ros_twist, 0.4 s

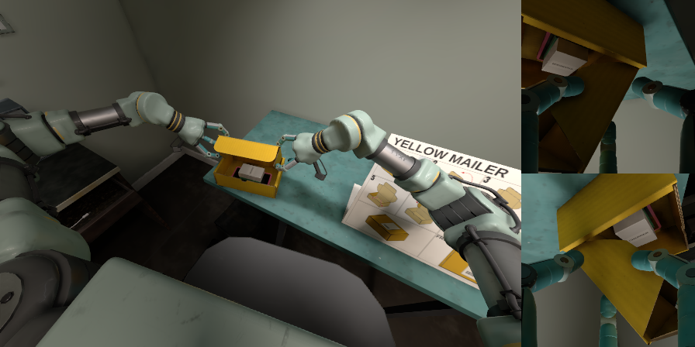R 532 78 130, 23 63 -74, -45 75 50, 54, tips 0 -35 147, 30 17 146, -31 18 147. L 529 311 132, 41 -55 -73, 47 81 -35, 54, tips 0 35 146, 31 -17 147, -30 -17 146. Base. Head 17 49. Camera 101 25 542, 63 19 -76, 30 -96 0

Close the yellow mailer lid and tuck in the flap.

right_twist: {linear: {x: -0.028, y: 0.000, z: -0.045}, angular: {x: 0.02, y: -0.40, z: 0.00}}
right_gripper: {position: 0.053}
right_thumb: {thumb_x: 0.000, thumb_y: 0.000, thumb_z: 0.000}
right_index: {index_x: 0.000, index_y: 0.000, index_z: 0.000}
right_middle: {middle_x: 0.000, middle_y: 0.000, middle_z: 0.000}
left_twist: {linear: {x: -0.029, y: -0.001, z: -0.047}, angular: {x: 0.00, y: -0.36, z: 0.00}}
left_gripper: {position: 0.053}
left_thumb: {thumb_x: 0.000, thumb_y: 0.000, thumb_z: 0.000}
left_index: {index_x: -0.003, index_y: 0.001, index_z: 0.000}
left_middle: {middle_x: 0.000, middle_y: 0.000, middle_z: 0.000}
cmd_vel: {linear: {x: 0.000, y: 0.000}, angular: {z: 0.000}}
head: {pan: 0.00, tilt: 0.00}
